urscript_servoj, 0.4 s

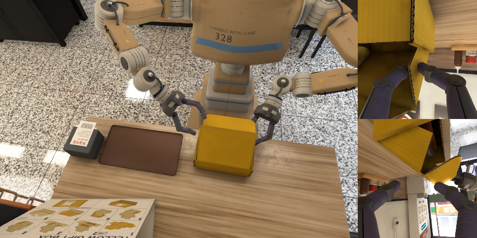R joints 119 42 -120 98 -20 25 10, 502 -112 200, 24 75 -61, -92 39 11, 53, tips 0 -35 146, 0 35 147. L joints 88 34 -117 125 13 -68 5, 500 94 114, 86 -33 -39, 33 94 -7, 0, tips 0 7 144, 0 -6 146. Torso joints 384. Base. Camera 874 -51 882, -48 -17 -86, -19 98 -8
servoj([2.0807, 0.7325, -2.0959, 1.7097, -0.3430, 0.4368, 0.1829]) # right
rq_move(148) # right
set_thumb([0.000, -0.035, 0.146]) # right
set_index([0.000, 0.035, 0.147]) # right
servoj([1.5372, 0.5972, -2.0416, 2.1731, 0.2291, -1.1870, 0.0913]) # left
rq_move(255) # left
set_thumb([0.000, 0.007, 0.144]) # left
set_index([0.000, -0.006, 0.146]) # left
set_torso([0.384])
set_base([0.000, 0.000, 0.0000])

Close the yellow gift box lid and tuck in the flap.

servoj([2.0170, 0.5905, -2.0462, 1.6137, -0.3218, 0.4587, 0.1805]) # right
rq_move(132) # right
set_thumb([0.000, -0.039, 0.146]) # right
set_index([0.000, 0.039, 0.147]) # right
servoj([1.5355, 0.5958, -2.0400, 2.1674, 0.2243, -1.1788, 0.0935]) # left
set_thumb([0.000, -0.009, 0.137]) # left
set_index([0.000, 0.024, 0.124]) # left
set_base([0.000, 0.000, 0.0001])
